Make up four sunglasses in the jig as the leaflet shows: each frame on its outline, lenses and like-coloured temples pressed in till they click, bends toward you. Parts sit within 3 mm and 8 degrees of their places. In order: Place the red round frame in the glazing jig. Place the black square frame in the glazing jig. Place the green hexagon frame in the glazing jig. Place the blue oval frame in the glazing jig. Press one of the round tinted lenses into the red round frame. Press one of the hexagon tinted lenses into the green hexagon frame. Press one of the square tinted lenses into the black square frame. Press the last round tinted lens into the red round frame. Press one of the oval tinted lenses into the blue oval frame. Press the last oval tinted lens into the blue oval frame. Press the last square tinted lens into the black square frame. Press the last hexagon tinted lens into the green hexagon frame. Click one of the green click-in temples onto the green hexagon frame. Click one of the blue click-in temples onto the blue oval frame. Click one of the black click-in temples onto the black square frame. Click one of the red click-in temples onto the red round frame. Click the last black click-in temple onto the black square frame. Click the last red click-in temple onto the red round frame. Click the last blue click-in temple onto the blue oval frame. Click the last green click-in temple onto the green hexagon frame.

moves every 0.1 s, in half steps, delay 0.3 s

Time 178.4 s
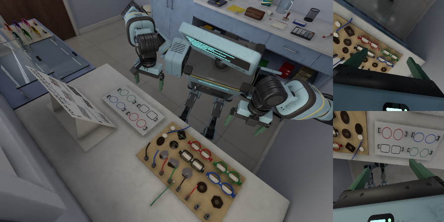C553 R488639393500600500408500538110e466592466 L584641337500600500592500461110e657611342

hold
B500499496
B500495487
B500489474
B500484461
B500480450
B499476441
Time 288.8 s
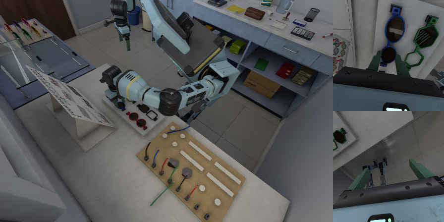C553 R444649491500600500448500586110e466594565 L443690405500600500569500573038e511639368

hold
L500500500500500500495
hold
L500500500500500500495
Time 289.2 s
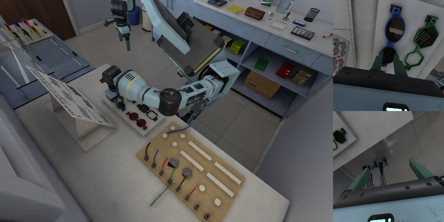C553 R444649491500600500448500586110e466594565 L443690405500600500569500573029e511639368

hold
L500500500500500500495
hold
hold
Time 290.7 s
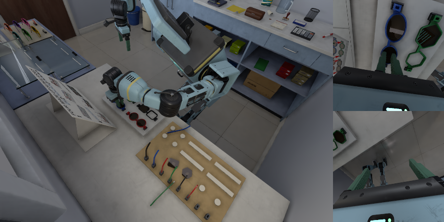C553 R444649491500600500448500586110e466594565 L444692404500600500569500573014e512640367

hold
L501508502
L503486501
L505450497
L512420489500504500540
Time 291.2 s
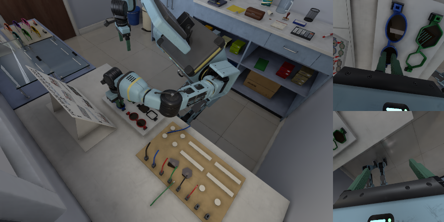C553 R444649491500600500448500586110e466594565 L444692404499600500569500573014e512640367

L534438465498514501540
L555470442497526499534
L568492426497532499500
L576500420496534498500
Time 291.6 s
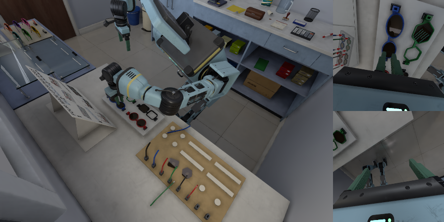C553 R444649491500600500448500586110e466594565 L444685403500600500569500572015e513635367

L578502419498534497500e580504437
L576504420499534498500e585506440
L578504419497534499500e587510447
L578504419496534498500e590510454
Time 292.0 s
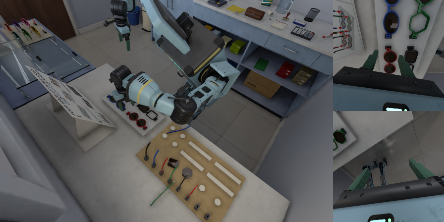C553 R444649491500600500448500586110e466595565 L459679388500600497584502555056e527634353

L578504419496534498500e591510460
L578504419496534498500e593514467
L578504419498534497500e593514474
L578504419498534497500e592516479
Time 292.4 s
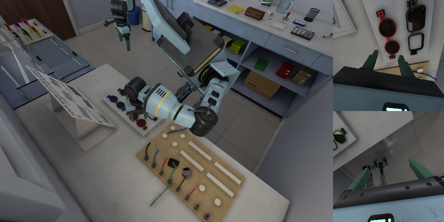C553 R444649491500600500448500586110e466595565 L476679370499600495595502531056e547636341

L575504418497534499500e595514487
L576504420497534499500
L578502419496534498500
L576504420496534498500
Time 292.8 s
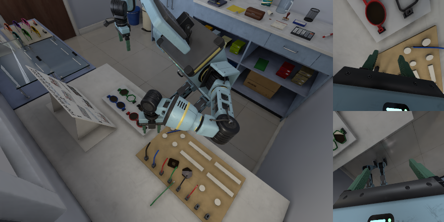C553 R444649491500600500448500586110e466594565 L494680352499600493600501505056e568639335

L570504424497532499500
L564504433497528499500
L547502452497520499500
L529500468499514498500
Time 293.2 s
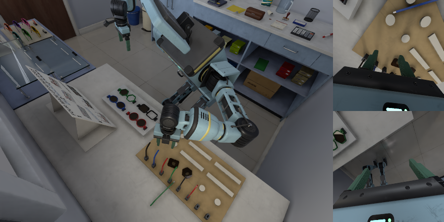C553 R444649491500600500448500586110e466594565 L509681336497600491598501482056e588643334

L512500485
hold
L500500500
hold
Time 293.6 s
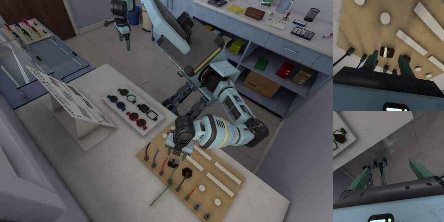C553 R444649491500600500448500586110e466594565 L521681322496599491593500463056e598645336

hold
L496518501498498501500
L492536503498496501500
L492542503500494500500
L493540500
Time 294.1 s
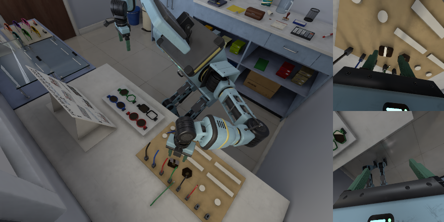C553 R444649491500600500448500586110e466594565 L522681322496599490593500462056e598645336

L494534499
L499524498
L499512498
L500504500
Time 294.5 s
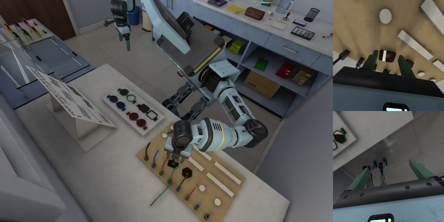C553 R444649491500600500448500586110e466594565 L520690322496599490594500465056e598647336

hold
hold
L500500500500498500490
hold
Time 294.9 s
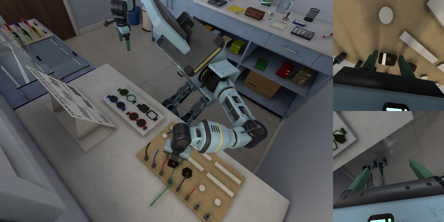C553 R444649491500600500448500586110e466594565 L520693322496599490594500465056e598648336

hold
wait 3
L501480502500502500495
L501460504
Re500502500 L501442512e494480499
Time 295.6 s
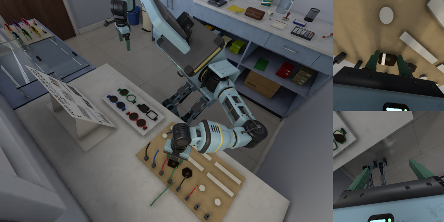C553 R444649491500600500448500586110e466594565 L520693322496599490594500466049e598648336

L497436521
L485454546500506500500
L471484572499512498500
L462502590499516498500
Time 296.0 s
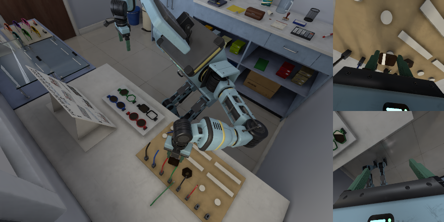C553 R444649491500600500448500586110e466594565 L520685323496599490594500465049e598646336

L457508598500518500500
L459508600503518501500e447488497
L459508600503516501500e440484497
L459506600500516500500e431486498
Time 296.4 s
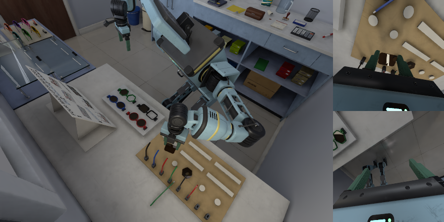C553 R444649491500600500448500586110e466595565 L516679335496599489591499460049e591643335

L458508603500516500500e420486503
L457508601500516500500e415488506
L457508598502518499500e414486512
L461508593503516501500
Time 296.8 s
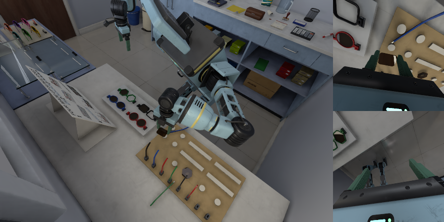C553 R444649491500600500448500586110e466594565 L505681360494599490584499447049e578640334

L466506583501514502500
L475504560500510500500
L484502537500506500500
L492502517
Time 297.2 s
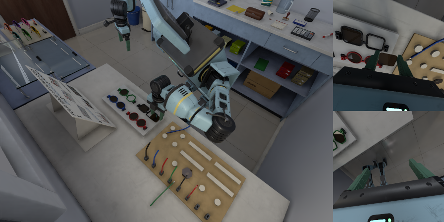C553 R444649491500600500448500586110e466594565 L496683382493599491577500436049e558637337

hold
hold
hold
hold
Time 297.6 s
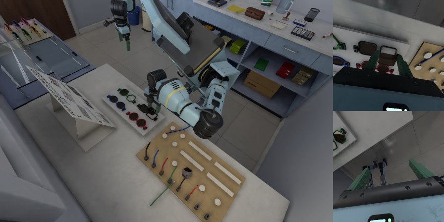C553 R444649491500600500448500586110e466594565 L493684391493599491574499432049e549637340

L502514499
L502526499
L500528500
L500524500
L500520500
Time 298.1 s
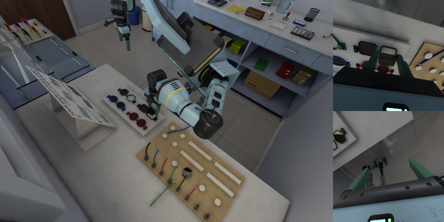C553 R444649491500600500448500586110e466594565 L493685391493599492574500432049e549637339

L500516500
hold
L500504500
hold
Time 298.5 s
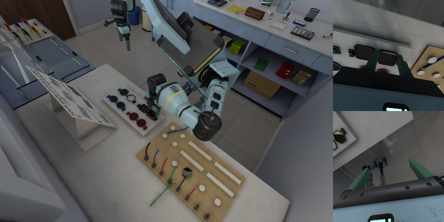C553 R444649491500600500448500586110e466594565 L493690391493599492574500432049e549640339

hold
L500502500
L500500500500500500510
L500498500500500500505
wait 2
L500500500502500499500
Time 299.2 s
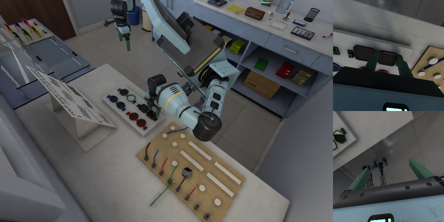C553 R444649491500600500448500586110e466595565 L493691391493599492574500432049e549641339

L502496503509500492500
L505492504517500486500
L502494503512500489500e503498498
L501498502
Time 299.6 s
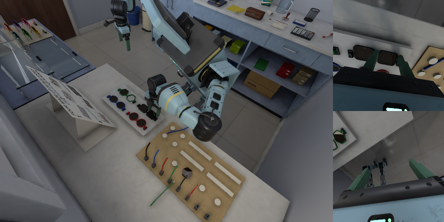C553 R444649491500600500448500586110e466594565 L493691391494600493574500432054e549641339

hold
L500498500500500500495
hold
L500502500500500500495
